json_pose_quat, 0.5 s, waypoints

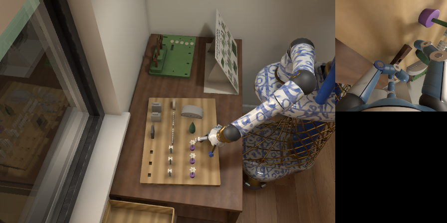R 441 351 29, 33 -36 -87, 59 -65 49, 87, tips 0 28 101, 55 32 146, -54 32 147. Base. Camera 490 1153 1299, 11 -60 -79, -99 -14 -4
{"arm": {"position": [0.441, 0.351, 0.029], "rotation": [0.233, 0.903, 0.348, 0.092], "gripper": 0.087, "thumb": [0.000, 0.028, 0.101], "index": [0.055, 0.032, 0.146], "middle": [-0.054, 0.032, 0.147]}, "base": [0.000, 0.000, 0.000]}

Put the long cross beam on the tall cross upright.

{"arm": {"position": [0.441, 0.352, 0.022], "rotation": [0.232, 0.903, 0.349, 0.092], "gripper": 0.076, "thumb": [0.000, 0.027, 0.098], "index": [0.045, 0.027, 0.146], "middle": [-0.045, 0.026, 0.147]}}
